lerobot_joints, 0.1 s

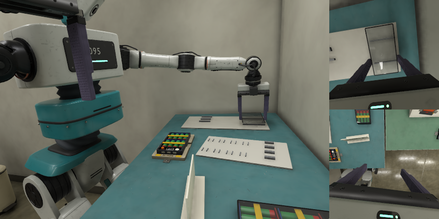R joints -14 131 28 113 -50 83 -145, 372 -309 297, 0 0 -100, 0 -100 0, 128. L joints 78 39 -77 33 -105 84 -89, 591 502 43, -1 10 -99, 99 12 1, 97. Torso joints 318. Base. Camera 633 -452 329, -47 85 -23, 88 46 -10
{"right_j1.pos": -14.3, "right_j2.pos": 130.8, "right_j3.pos": 27.9, "right_j4.pos": 112.6, "right_j5.pos": -50.4, "right_j6.pos": 82.7, "right_j7.pos": -144.6, "right_grip.pos": 100, "left_j1.pos": 77.5, "left_j2.pos": 39.0, "left_j3.pos": -77.2, "left_j4.pos": 33.1, "left_j5.pos": -105.3, "left_j6.pos": 84.3, "left_j7.pos": -88.9, "left_grip.pos": 76, "t1.pos": 318.2, "forward.pos": 0.0, "left.pos": 0.0, "turn_left.pos": 0.0}

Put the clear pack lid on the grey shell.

{"right_j1.pos": -14.2, "right_j2.pos": 130.8, "right_j3.pos": 27.9, "right_j4.pos": 112.7, "right_j5.pos": -50.4, "right_j6.pos": 82.7, "right_j7.pos": -144.6, "right_grip.pos": 100, "left_j1.pos": 77.5, "left_j2.pos": 45.6, "left_j3.pos": -77.1, "left_j4.pos": 49.2, "left_j5.pos": -105.0, "left_j6.pos": 88.0, "left_j7.pos": -79.9, "left_grip.pos": 72, "t1.pos": 318.2, "forward.pos": 0.0, "left.pos": 0.0, "turn_left.pos": 0.0}
